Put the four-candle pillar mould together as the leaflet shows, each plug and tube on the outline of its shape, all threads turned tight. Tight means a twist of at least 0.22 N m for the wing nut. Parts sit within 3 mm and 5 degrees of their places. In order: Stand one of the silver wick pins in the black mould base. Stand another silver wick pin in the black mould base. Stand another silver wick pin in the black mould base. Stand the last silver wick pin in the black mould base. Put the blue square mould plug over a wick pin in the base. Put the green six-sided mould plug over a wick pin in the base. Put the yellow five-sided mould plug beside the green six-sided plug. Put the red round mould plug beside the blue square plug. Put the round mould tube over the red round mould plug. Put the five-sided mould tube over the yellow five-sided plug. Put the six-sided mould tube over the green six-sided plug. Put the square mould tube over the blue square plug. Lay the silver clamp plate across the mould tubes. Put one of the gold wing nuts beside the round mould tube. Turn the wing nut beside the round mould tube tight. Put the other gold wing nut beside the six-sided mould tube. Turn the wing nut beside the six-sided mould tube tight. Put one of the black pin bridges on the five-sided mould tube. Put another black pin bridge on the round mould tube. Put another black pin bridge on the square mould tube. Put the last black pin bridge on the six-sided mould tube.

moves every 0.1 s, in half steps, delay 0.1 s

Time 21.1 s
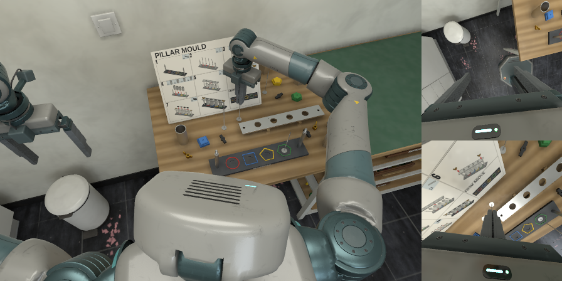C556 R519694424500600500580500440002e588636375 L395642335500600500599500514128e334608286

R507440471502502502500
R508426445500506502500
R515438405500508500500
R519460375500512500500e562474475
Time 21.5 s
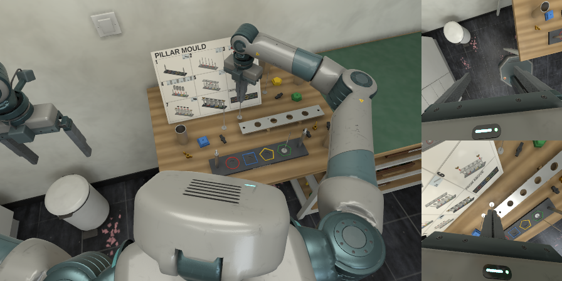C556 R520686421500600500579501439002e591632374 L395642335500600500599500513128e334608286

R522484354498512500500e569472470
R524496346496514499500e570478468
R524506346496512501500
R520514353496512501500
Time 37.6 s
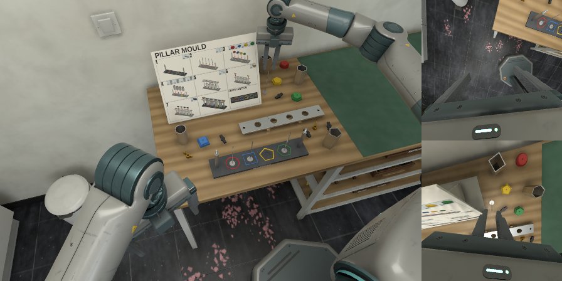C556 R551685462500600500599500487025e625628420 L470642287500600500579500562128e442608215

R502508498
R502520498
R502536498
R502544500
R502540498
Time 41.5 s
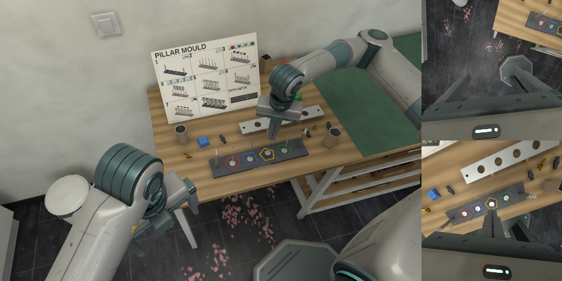C556 R544688377500600500596500473002e617633419 L469642287500600500579500562128e442609215

R502516498
R502520498
R502518500
R502512500
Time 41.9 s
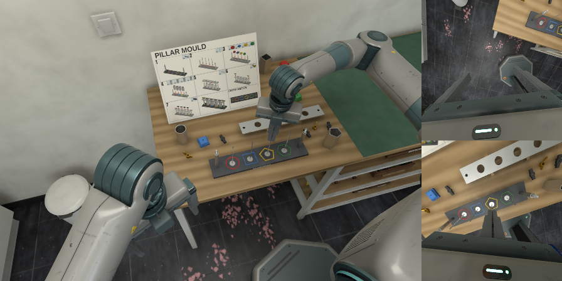C556 R544690377500600500596500472002e617634419 L469642287500600500579500562128e442609215

hold
hold
hold
R502498500
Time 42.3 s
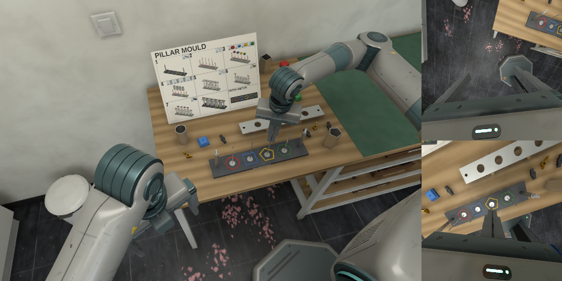C556 R543691377500600500596500472002e617635419 L470642287500600500579500562128e442609215

R504492501
R504490499
Re498486500
R502494498
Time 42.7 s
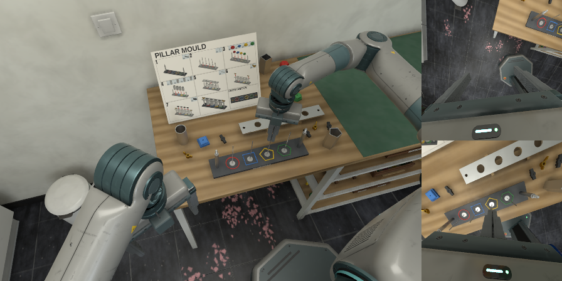C556 R544690377500600500596500472002e617634419 L469642287500600500579500562128e442609215

hold
hold
hold
hold
hold
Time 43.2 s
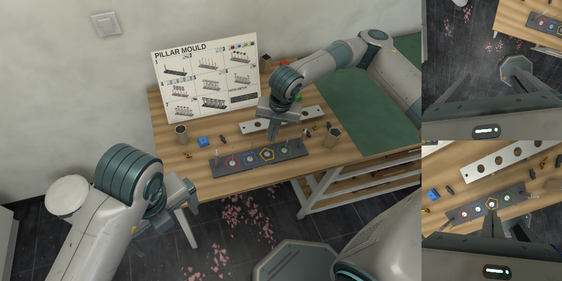C556 R543690377500600500596500472002e617633419 L469642287500600500579500562128e442609215

R504498501
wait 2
R506502501
R506506501
R506510501
R504510499
hold
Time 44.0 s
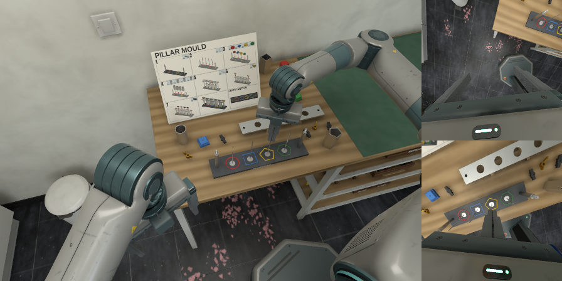C556 R544691378500600500596500472002e618634419 L469642287500600500579500562128e442609215

hold
hold
R502500500500500500520
hold
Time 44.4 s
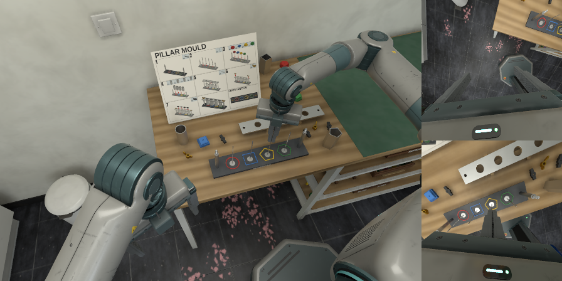C556 R544692378500600500596500472002e618634419 L469642287500600500579500562128e442609215

hold
hold
R502494498
R502480498
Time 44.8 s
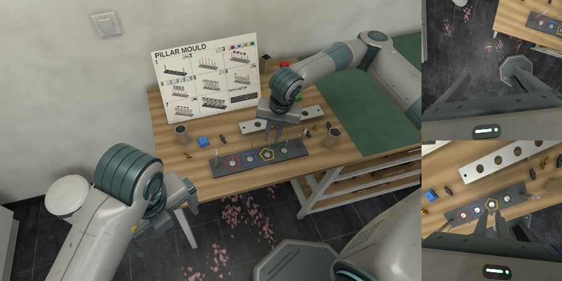C556 R544692378500600500596500472022e618634419 L469642287500600500579500562128e442609215

R502462500
R493430503500498500503
R477408507500492500511
R434420518500478500500
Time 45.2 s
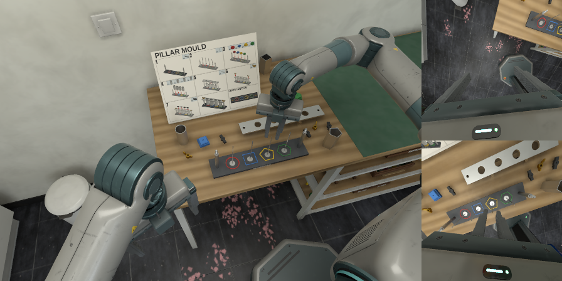C556 R542683378500600500596500473033e616628419 L470642287500600500579500562128e442609215

R394454530500466500508
R364494540500458500500
R356522545500454500507
R360552543502456500500
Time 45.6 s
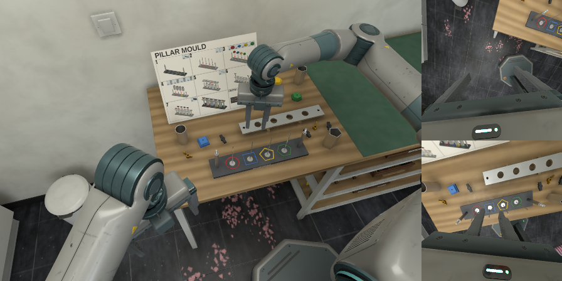C556 R523678384500600499600499494048e601626414 L469642287500600500579500562128e442609215

R368574541502458500507
R373590539502458502500
R375594539502460502506
R377596538502460502500
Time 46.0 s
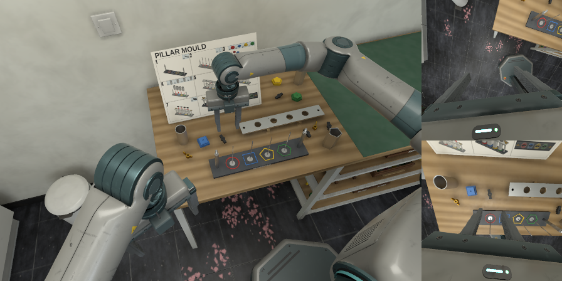C556 R501691390501600499598499518061e583632406 L469642287500600500579500562128e442609215

R385592535504462503500
R409588528503470505500
R434580522503478505500
R463564515
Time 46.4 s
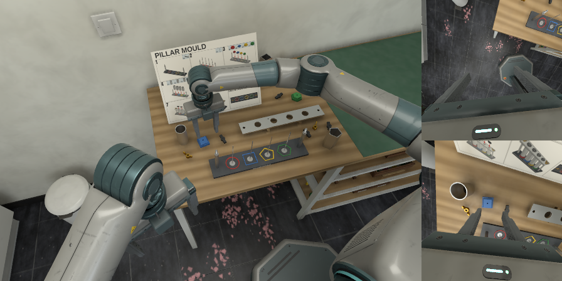C556 R484706395501600499593499536061e569638395 L469642287500600500579500562128e442608215

R485548508502494502503
hold
R500512500
hold
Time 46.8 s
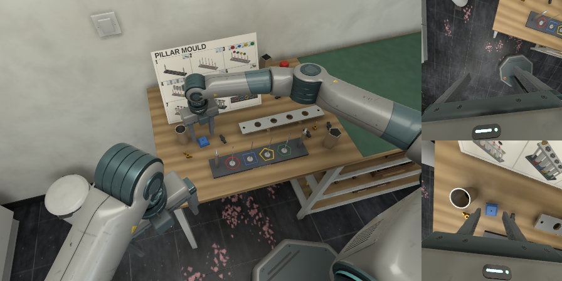C556 R481712396500600500592500538064e567641392 L470642287500600500579500562128e442608215

hold
hold
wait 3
R504508499
R504518499502498500500
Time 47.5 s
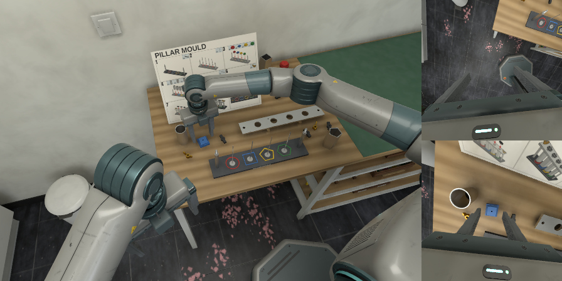C556 R481712396500600500592500538064e567641392 L469642287500600500579500562128e442608215

R504532499
R504538501
R504534501
R504526501
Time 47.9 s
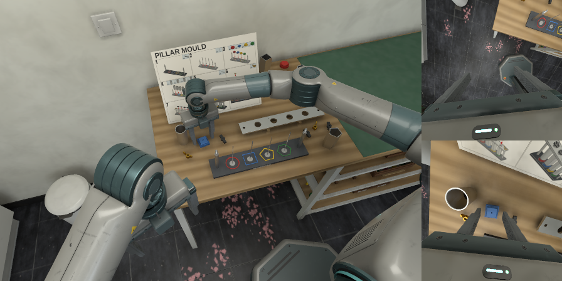C556 R481717396500600501592500539064e567644392 L469642287500600500579500562128e442609215

R502514498
hold
hold
hold
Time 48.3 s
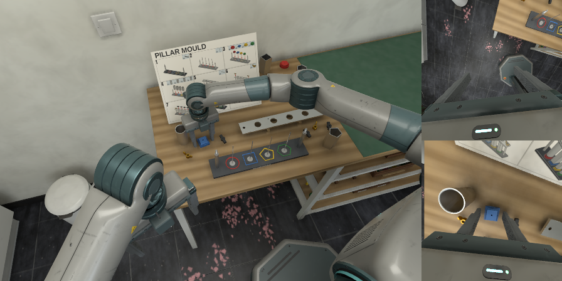C556 R481720396500600501592500539064e566645391 L469642287500600500579500562128e442608215

R504498501500500500460
R504498501500500500460
R504498499500500500460
R504498499500500500490
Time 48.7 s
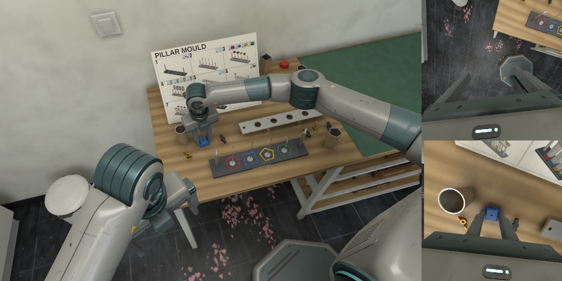C556 R481720396500600501592499539040e566645391 L469642287500600500579500562128e442608215

R504498499500500500490
R504498501500500500490
hold
hold
R502498498
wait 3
R506484499
R511466496
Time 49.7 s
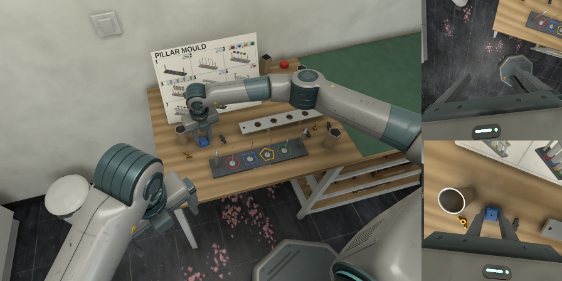C556 R481720396500600501592499539040e566645391 L469642287500600500579500562128e442608215

R524436489500502502500
R540412480500504502500
R561396471500506500500
R581388462498508500500
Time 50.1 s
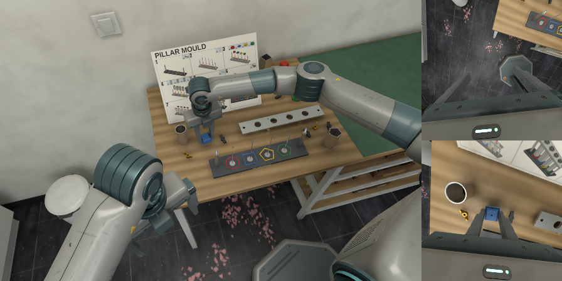C556 R485710394499600501593500538040e570641395 L469642287500600500579500562128e442608215

R594388456498510498500
R600390453498510498500
R603394451498510498500
R607404448498510498500
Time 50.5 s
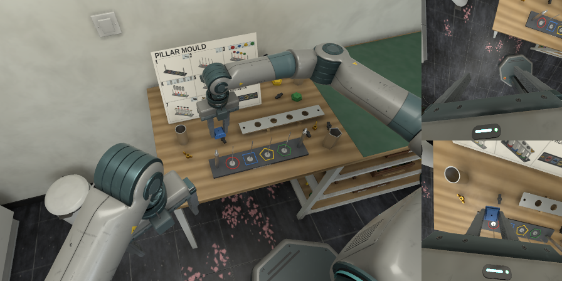C556 R499692387499600501594500533040e581633404 L470642287500600500579500562128e442609215

R611424446498510498500
R614452445498510498500
R603482451498510498500
R585506460498508498500
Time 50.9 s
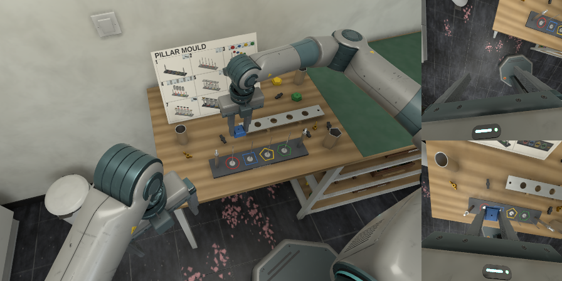C556 R517681378499600501596500528040e593626411 L469642287500600500579500562128e442609215

R561518471
R539518482
R522512489500502500500
hold
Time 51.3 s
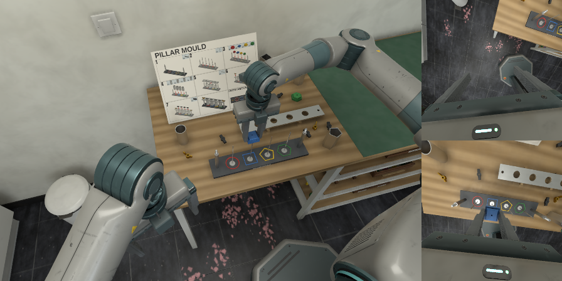C556 R526684374500600501597500525040e600628414 L469642287500600500579500562128e442609215

hold
hold
hold
R502512498
R502528498
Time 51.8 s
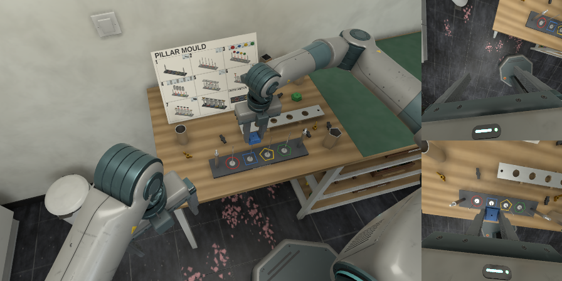C556 R527684374500600501597500524040e600629414 L469642287500600500579500562128e442609215

R502554498
R502576498
R502592498
R502600498
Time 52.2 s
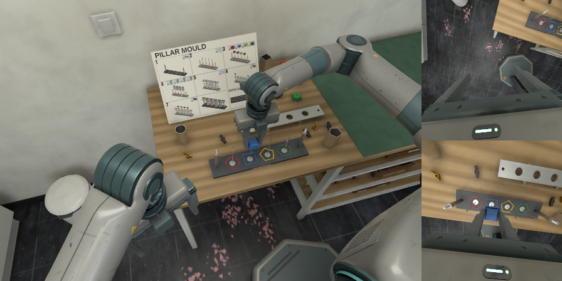C556 R527695373500600501597500524040e601636414 L469642287500600500579500562128e442609215

R502600500
R502594500
R502580498
R504564499
